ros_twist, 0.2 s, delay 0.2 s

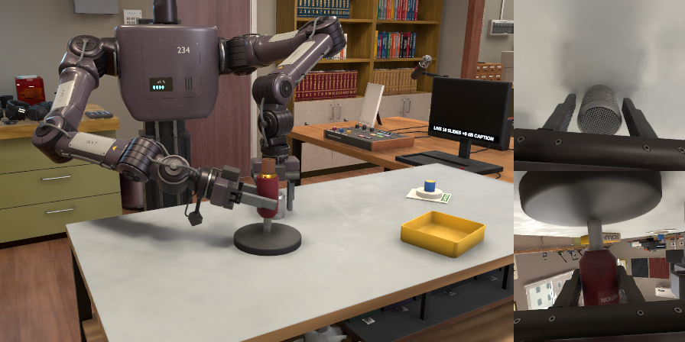R 626 116 895, 32 91 -26, -94 33 0, 46. L 485 180 825, -1 0 -100, 16 99 0, 64. Base. Camera 1501 -214 1212, -91 31 -26, 32 95 0

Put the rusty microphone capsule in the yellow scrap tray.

right_twist: {linear: {x: 0.000, y: 0.000, z: 0.000}, angular: {x: 0.00, y: 0.00, z: 0.00}}
right_gripper: {position: 0.038}
left_twist: {linear: {x: 0.006, y: 0.001, z: 0.000}, angular: {x: 0.00, y: 0.00, z: 0.00}}
left_gripper: {position: 0.064}
cmd_vel: {linear: {x: 0.000, y: 0.000}, angular: {z: 0.00}}
